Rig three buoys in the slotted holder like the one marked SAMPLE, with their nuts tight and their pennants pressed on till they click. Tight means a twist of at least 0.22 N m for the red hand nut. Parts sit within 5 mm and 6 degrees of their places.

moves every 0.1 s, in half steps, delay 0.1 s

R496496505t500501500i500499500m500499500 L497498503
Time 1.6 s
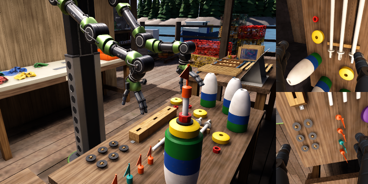C519 R494604493500600500571500429126t500425646i512574647m488574647e446517536 L580599553534588466438548562126t500575645i512426647m488426647e511537623

R503496505498490499500t500509500i500491500m500491500 L495496509498496496500
R517498504495474496500t500512500i500488500m500488500 L491492519496488489500
R529496506492454493500t500511500i500489500m500489500 L486484535493480481500
R538492511491438492500t500510499i500490499m500490499 L480476551489472472500
R539490516492430493500t500511500i500489500m500489500 L471468570486464464500
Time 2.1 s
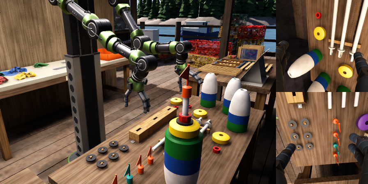C519 R500604493503600497586496449104t500438646i512560647m488560647e451513537 L579597558546582467437556553126t500575645i512426647m488426647e503545630

R541486517494426495500t500511500i500489500m500489500 L461460585481458457500
R542480515493424496500t500512500i500488500m500488500 L453450597478452452500
R542480518494422498500t500511500i500489500m500489500 L448446606476450448500
R541480520493422499500t500511500i500489500m500489500 L447442613475448447500
R542478515493424499500t500511500i500488500m500488500 L445440616473450445500
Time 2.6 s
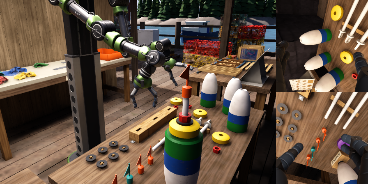C519 R510601496508600496599492506071t500455646i512543647m488543647e455516545 L570586580581554480449584521126t500575645i512426647m488426647e478559653

R541480517493424499500t500512500i500488500m500488500 L445438619471450445500
R544478517493424499500t500508500i500493500m500493500 L445436622469450444500
R544478517493422502500t500514497i500490498m500490498 L445434625468452446500
R544478517493422502500t500504500i500496500m500496500 L445434625468454446500
R544478517490422502500t500513497i500490498m500490498 L447434626468456446500
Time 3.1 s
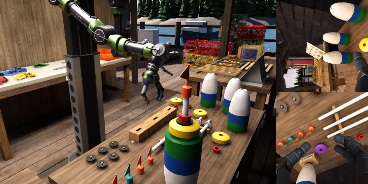C519 R521596499510599497578494562041t500472644i512530646m488530646e455522553 L558570609599514507487598486126t500575645i512426647m488426647e458560679

R542478518490424502500t500526490i500479494m500479494 L447436626468456446500
R541478517490424502500t500498501i500501501m500501501 L448436627468458446500
R541476517490424502500i500506502m500506502 L450434626468460446500
R541476517490424502500 L450434626466462444500
R542476518487424502500 L447436626466464444500
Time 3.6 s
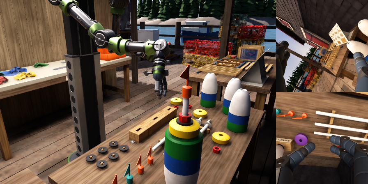C519 R531591503509599496529501596037t500473645i512527646m488527646e453528559 L547555638590481539534587464126t500575645i512426647m488426647e449554699

R542476518487422502500 L447438626466464444500
R541478520487424502500 L447438626466464444500
R540478518485424503500t500499500 L445436625465464443500
R541476520485424503500 L442436625463466442500
R538478520483428501500 L442440619465468443500
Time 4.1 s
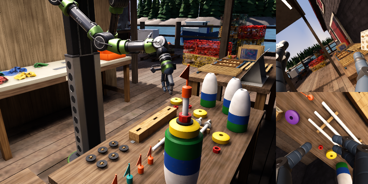C519 R541586507510599491469512594042t500470646i512529647m488529647e450532563 L534540667562462569576551460126t500575645i512426647m488426647e439548709

R537478519483432501500 L441444611468468446500
R531482516484442500500 L447452595474472454500
R524486512487452500500 L455460577477478462500
R513490509492468501500 L470474550485486474500
R506494505 L483486525493492486500
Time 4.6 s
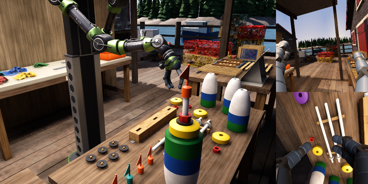C519 R549583511514598486432520571042t500470646i512529647m488529647e449534564 L523530688534462586594515470126t500575645i512426647m488426647e427543707

hold
hold
L497500500
hold
hold
hold
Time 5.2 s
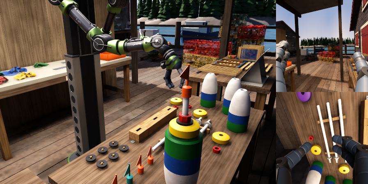C519 R549583511514598486431520569042t500470646i512529647m488529647e449534564 L523529689532461587595513471126t500575645i512426647m488426647e426543706

R494496500 L494498500
hold
R494498500 L494498500
L496498502498500499500
hold
hold
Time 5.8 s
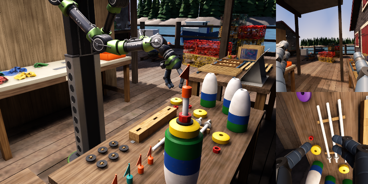C519 R549582511514598486431520569042t500470646i512529647m488529647e448534564 L522529689532462587595512471126t500575645i512426647m488426647e426543707

B501501501
B506508506
B514520516
B522532526
B527539532
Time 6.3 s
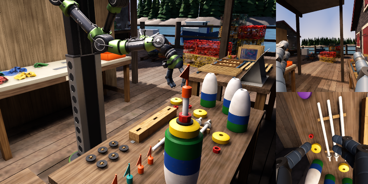C519 R557582516516598486429521567042t500470646i512529647m488529647e461534568 L525528693528461588596512474126t500575645i512426647m488426647e433543709

B527540532
B522533526
B514520516
hold
hold
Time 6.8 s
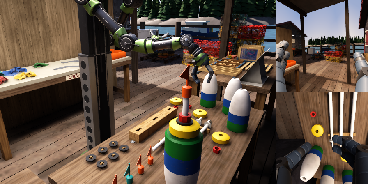C519 R593583536515598487423520560042t500470646i512529647m488529647e483535575 L545530710521462590598513483126t500575645i512426647m488426647e445543715

hold
hold
hold
R516504506499498502500
L509504505
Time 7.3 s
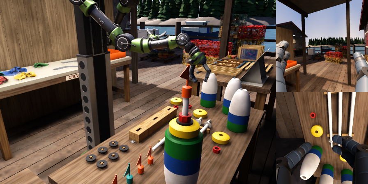C519 R588582533516598488423520560042t500470646i512529647m488529647e483534575 L540529707521462590598512483126t500575645i512426647m488426647e444543713

hold
hold
hold
R493498499
hold
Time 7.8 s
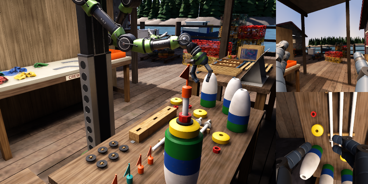C519 R589582534516598487423521560042t500470646i512529647m488529647e483535575 L541529708521462590598512483126t500575645i512426647m488426647e444543714

hold
R500504500e501504498 L500506500e500506500
R497512500e501514498 L496514502e500514500
R496522499e500526500 L494524500e500526500
R496532499e501536498 L494532500e500538500
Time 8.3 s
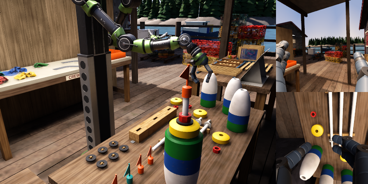C519 R589584534516598487423521560042t500470646i512529647m488529647e483537575 L541531708521462590598512483126t500575645i512426647m488426647e444545714

R497542500e501544498 L496542499e501546498
R497552500e501548498 L497550500e501550498
R499560502e500548500 L500560500e501552498
R497558500e500548500 L499558502e501550498
R497550500e500548500 L497552500e501550498
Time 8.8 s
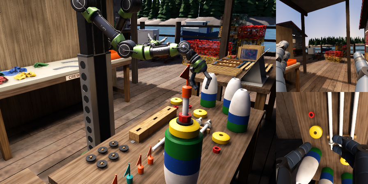C519 R589596534516598487423521560042t500470646i512529647m488529647e483547575 L541542708521462590598512483126t500575645i512426647m488426647e444556714

R497546500e501548498 L494546500e502550501
R497546500e501548498 L496548499e502550501
R497548500e501548498 L497548500e501550498
R497546500e501548498 L497548500e501550498
R497548500e501548498 L497548500e501550498
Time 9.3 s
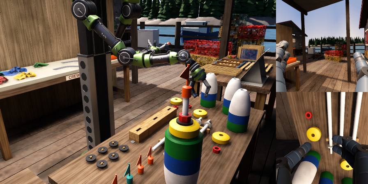C519 R589607534516598487423521560042t500470646i512529647m488529647e483559575 L541554708521462590598512483126t500575645i512426647m488426647e444567714

R497546500e501548498 L497546500e500550500
R497548500e501548498 L497548500e501550498
R497546500e501548498 L497548500e501550498
R497546500e501548498 L497546500e501550498
R497548500e501548498 L497548500e500550500
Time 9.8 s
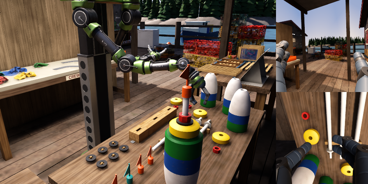C519 R589618534516598487423521560042t500470646i512529647m488529647e483570575 L541565708521462590598512483126t500575645i512426647m488426647e444578714

R497546500e501548498 L497548500e500550500
R497546500e501548498 L497546500e500550500
R497546500e501548498 L497546500e500550500
R497548500e501548498 L497548500e501550498
R498546499e501548498 L497546500e500550500
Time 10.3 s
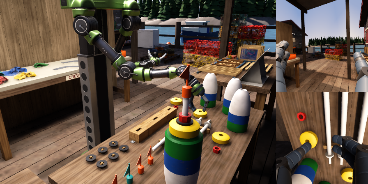C519 R589629534516598487423521560042t500470646i512529647m488529647e483581575 L541576708521462590598512483126t500575645i512426647m488426647e444590714

R498548499e501548498 L497548500e501550498
R497546500e501548498 L497548500e500550500
R497546500e500548500 L497548500e500550500
R499548502e500548500 L497548500e501550498
R499546502e501548498 L497548500e501550498
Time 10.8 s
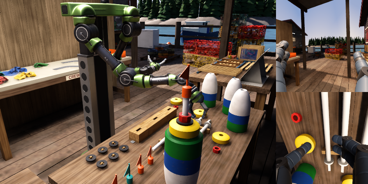C519 R589640534516598487423521560042t500470646i512529647m488529647e483592575 L541587708521462590598512483126t500575645i512426647m488426647e444601714

R497548500e501548498 L497548500e501550498
R497546500e500548500 L497546500e501550498
R497544500e501548498 L497544500e500550500
R498536499e501548498 L497538500e500550500
R498528499e501540498 L497530500e500542500
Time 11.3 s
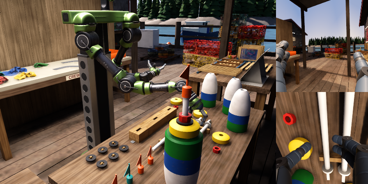C519 R589651534516598487423521560042t500470646i512529647m488529647e483603575 L541598708521462590598512483126t500575645i512426647m488426647e444612714

R498518499e501526498 L497518500e500528500
hold
hold
hold
R500522503
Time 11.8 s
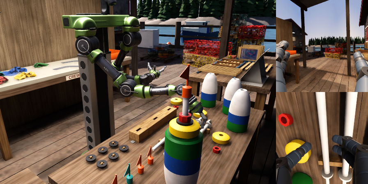C519 R589654534516598487423521560042t500470646i512529647m488529647e483607575 L541601708521462590598512483126t500575645i512426647m488426647e444615714

R503544505t500505500i500496500m500496500
R507562504i500495500m500495500
R508564499t500505500i500495500m500495500
R507556495t500505500i500495500m500495500
R504542495t500505500i500495500m500495500
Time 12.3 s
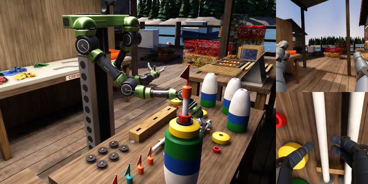C519 R591665534516598487423520560032t500475646i512524647m488524647e486604574 L541601708521462590598512483126t500575645i512426647m488426647e444615714

R503524497t500505500i500495500m500495500 L497500500
Rt500505500i500495500m500495500
Rt500505500i500495500m500495500
R497498500t500505500i500495500m500495500
Rt500501500i500498500m500498500
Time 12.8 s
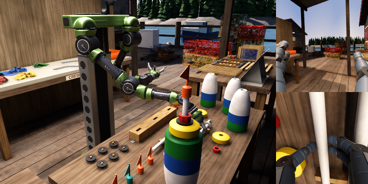C519 R591670534516598487423521560019t500481646i512518647m488518647e487603574 L541601708521462590598512483126t500575645i512426647m488426647e444615714

Rt500511496i500492497m500492497
Rt500521489i500484493m500484493
R497498500500498500500t500529484i500477490m500477490
Ri500478490m500478490
R496492502500500500500t500526486i500477490m500477490
